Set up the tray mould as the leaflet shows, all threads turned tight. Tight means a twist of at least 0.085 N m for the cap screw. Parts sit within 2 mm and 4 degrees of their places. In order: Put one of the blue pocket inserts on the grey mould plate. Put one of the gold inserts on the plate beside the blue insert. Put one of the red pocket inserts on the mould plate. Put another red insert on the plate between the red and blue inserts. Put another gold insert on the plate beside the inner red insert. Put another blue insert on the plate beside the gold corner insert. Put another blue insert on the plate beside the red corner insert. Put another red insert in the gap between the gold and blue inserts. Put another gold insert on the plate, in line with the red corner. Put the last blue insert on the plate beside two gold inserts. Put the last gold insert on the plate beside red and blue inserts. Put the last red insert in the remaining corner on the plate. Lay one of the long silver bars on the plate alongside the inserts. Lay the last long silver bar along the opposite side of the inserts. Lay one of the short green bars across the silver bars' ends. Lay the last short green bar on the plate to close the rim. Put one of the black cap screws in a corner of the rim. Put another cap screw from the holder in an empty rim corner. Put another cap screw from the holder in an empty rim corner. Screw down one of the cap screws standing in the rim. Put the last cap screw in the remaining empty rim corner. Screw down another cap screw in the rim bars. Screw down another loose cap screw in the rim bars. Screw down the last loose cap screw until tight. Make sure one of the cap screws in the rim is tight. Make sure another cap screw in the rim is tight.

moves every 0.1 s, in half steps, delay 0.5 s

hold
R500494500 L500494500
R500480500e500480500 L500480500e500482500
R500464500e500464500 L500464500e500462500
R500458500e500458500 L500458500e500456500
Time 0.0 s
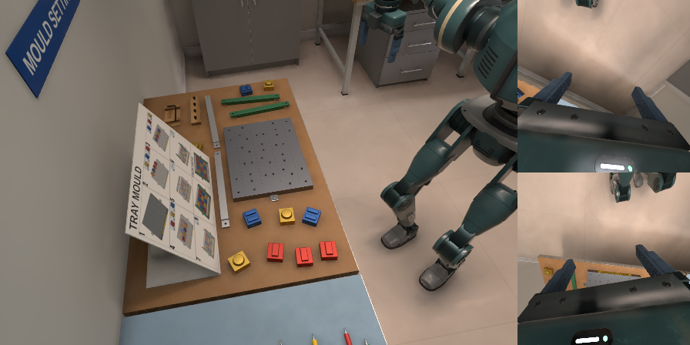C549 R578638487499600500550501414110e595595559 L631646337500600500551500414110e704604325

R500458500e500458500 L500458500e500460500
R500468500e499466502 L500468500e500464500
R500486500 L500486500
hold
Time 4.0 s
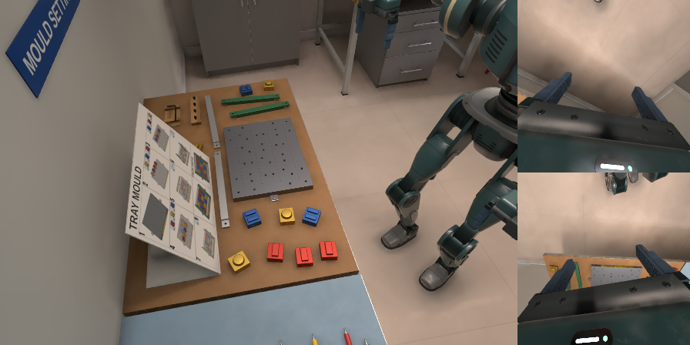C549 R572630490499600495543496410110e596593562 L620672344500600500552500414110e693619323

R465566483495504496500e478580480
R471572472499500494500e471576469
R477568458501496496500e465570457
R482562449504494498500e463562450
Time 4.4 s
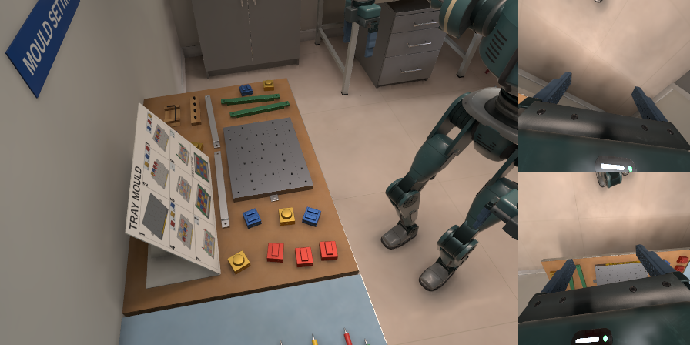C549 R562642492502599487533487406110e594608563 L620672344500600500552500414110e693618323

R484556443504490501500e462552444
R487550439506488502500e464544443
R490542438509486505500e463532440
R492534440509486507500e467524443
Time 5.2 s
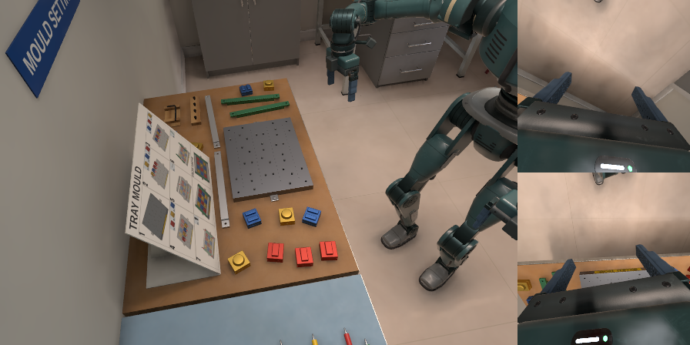C549 R553667471504600493542491410110e579635543 L620672344500600500552500414110e692619323

R500504484502496504500
hold
R500500500500500500500
hold
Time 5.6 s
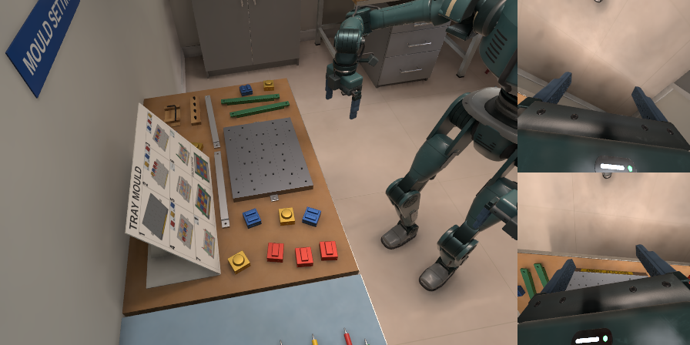C549 R552671462500600499550499414110e573638533 L620672344500600500552500414110e692619323

R500500500
hold
B504499498
B511497494
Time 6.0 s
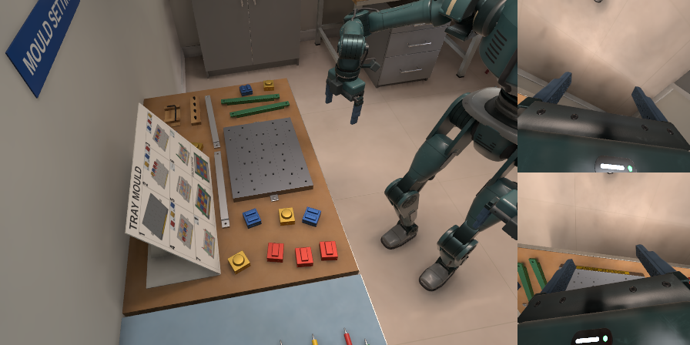C549 R552671461498600499551500414110e572638531 L620672344500600500552500414110e692619323

B521494488
B530492483
B539489479
B545487475
B551485471
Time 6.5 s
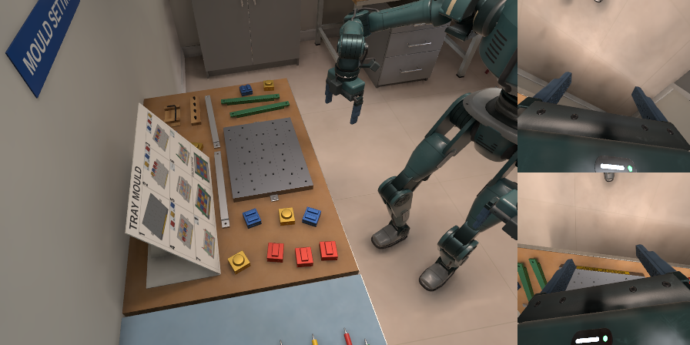C549 R551671461498600499551500414110e571638531 L619672344500600500551500414110e689619322

B556484468
B561482466
B563481465
B564481464
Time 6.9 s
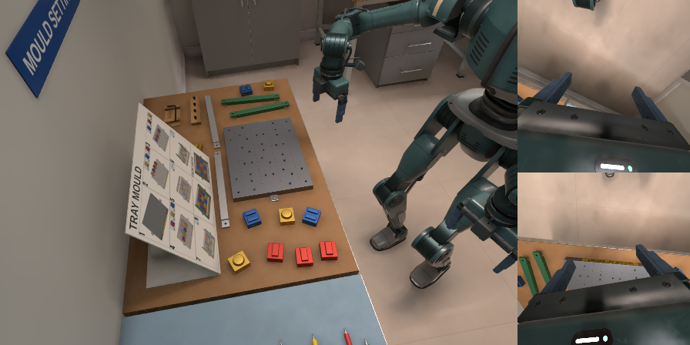C549 R534671465498600499545500411110e559638533 L594672344500600500545500411110e664619318

B563481464
B561482465
B559483466
B554484469
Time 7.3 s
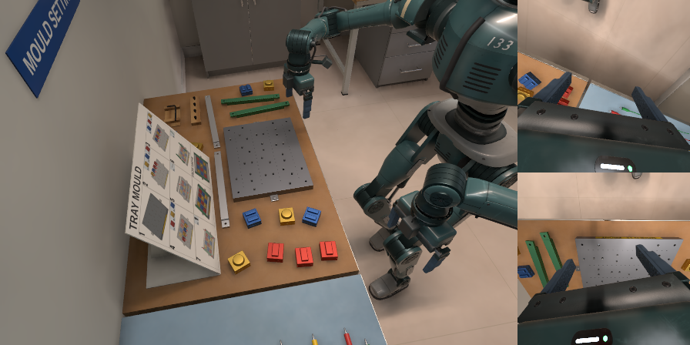C549 R512671472498600499536500407110e541638539 L561672346500600500537500407110e623619314

B549486473
B542488477
B534490481
B527492485
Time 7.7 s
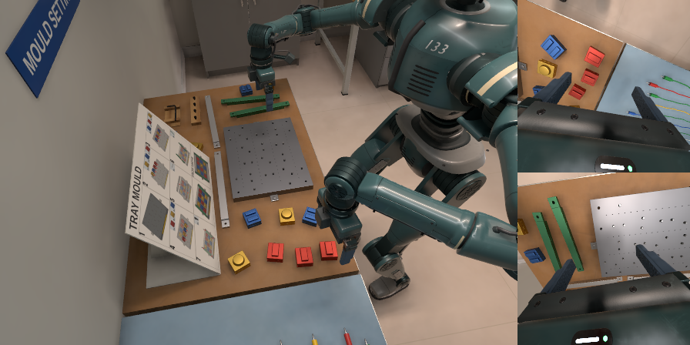C549 R483671486498600499525500403110e523638547 L516672355500600500525500403110e579619314

B518495490
B508498495
hold
hold
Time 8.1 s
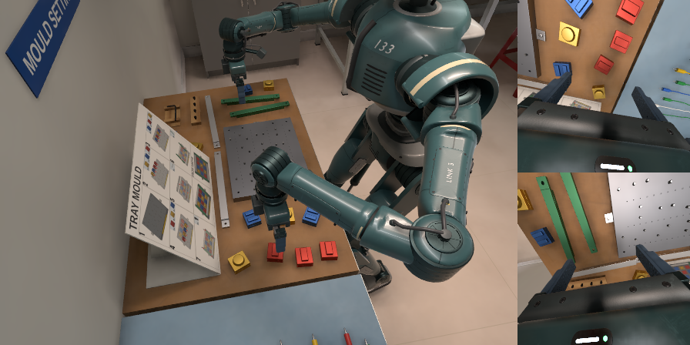C549 R468671495498600500518500402110e511638554 L491672362500600500519500402110e549619317

hold
hold
hold
R500500500
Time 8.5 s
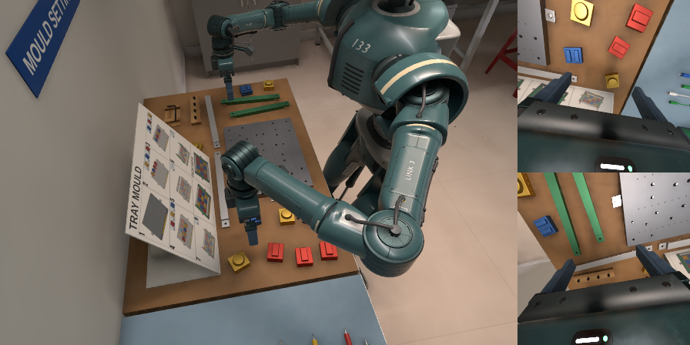C549 R462671499498600500515500401110e508638556 L482672365500600500516500401110e542619318

hold
hold
hold
R481506492500504503460e491494495 L490516490500490500460
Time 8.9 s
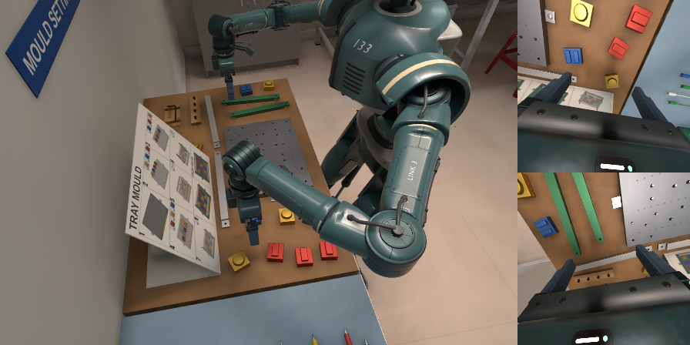C549 R463671498498600500515500401110e508638556 L483672365500600500516500401110e542619318

R457514484499510504460e478492483 L481536479500480500460
R434522473499514507460e468502467 L471554469500472500460
R418526465500518510460 L467562461500466500460
R407530462498522512465 L470562463500466500468
R399532460500524513500 L472556470499470502500
R396534460502524514500 L481542479499480502500
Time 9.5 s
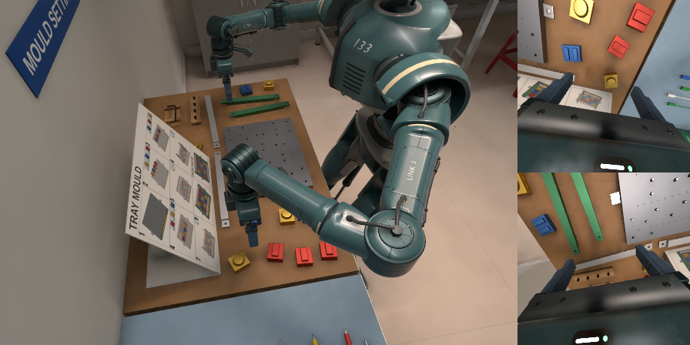C549 R458673497497600499512500401100e505637554 L481676363500600500523500403097e542620319

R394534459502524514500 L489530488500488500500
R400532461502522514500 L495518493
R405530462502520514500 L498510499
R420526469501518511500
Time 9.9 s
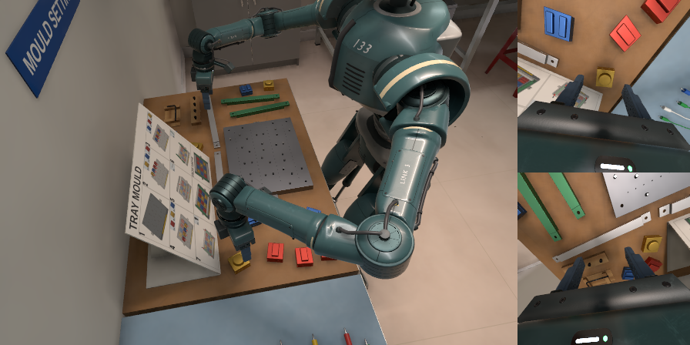C549 R438679489489599500496500400064e496640541 L474689355500600500547500412061e540625320

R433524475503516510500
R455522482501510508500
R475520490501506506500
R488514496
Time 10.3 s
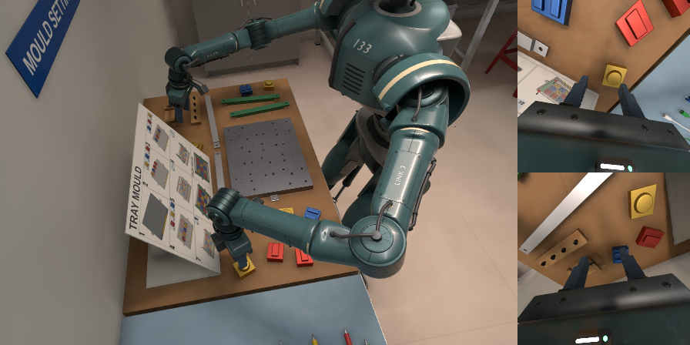C549 R416686480481598504479499402056e487638522 L472694353500600500551500414056e539626321

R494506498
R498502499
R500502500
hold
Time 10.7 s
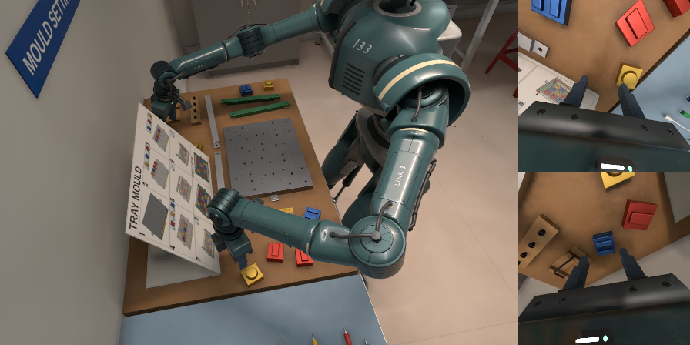C549 R405691476476597507470499404056e484636509 L472694353500600500551500414056e539626321

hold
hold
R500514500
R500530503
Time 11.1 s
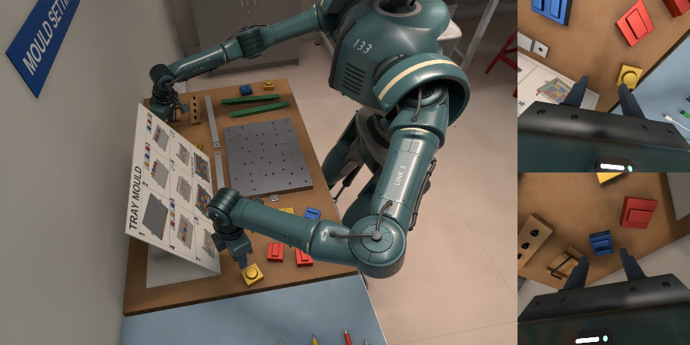C549 R404692475476597507470499405056e483636508 L472694353500600500551500414056e539626321

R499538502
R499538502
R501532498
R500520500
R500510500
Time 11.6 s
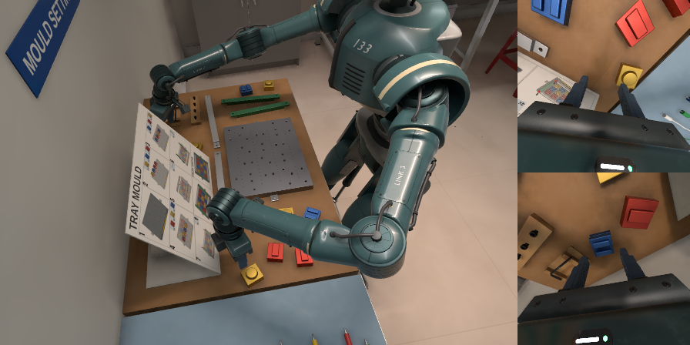C549 R404695476476597507470499405056e484637508 L472694353500600500551500414056e539626321

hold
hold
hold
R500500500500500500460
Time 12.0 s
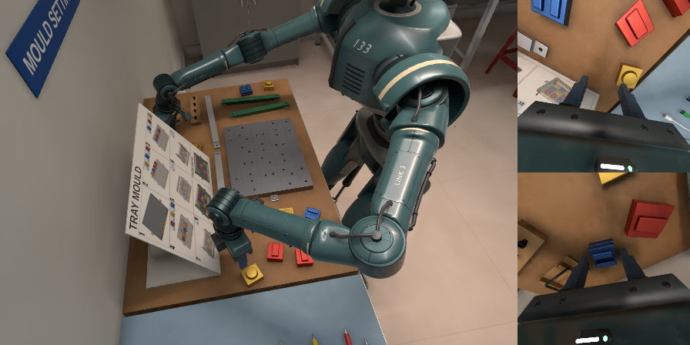C549 R404702476476597507470499405056e484639505 L472694353500600500551500414056e539626321

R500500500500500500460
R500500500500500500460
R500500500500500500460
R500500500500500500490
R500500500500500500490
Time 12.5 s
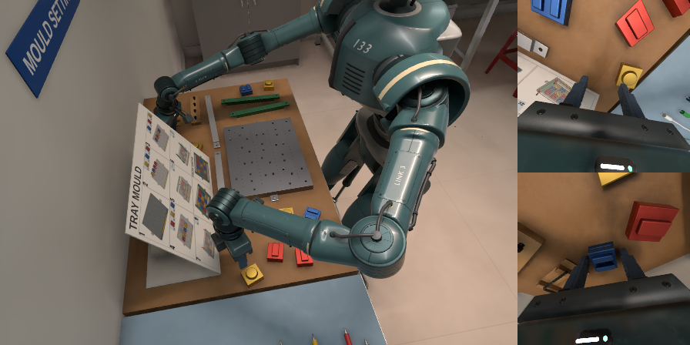C549 R404702476476597507470499405056e484639505 L472694353500600500551500414056e539626321

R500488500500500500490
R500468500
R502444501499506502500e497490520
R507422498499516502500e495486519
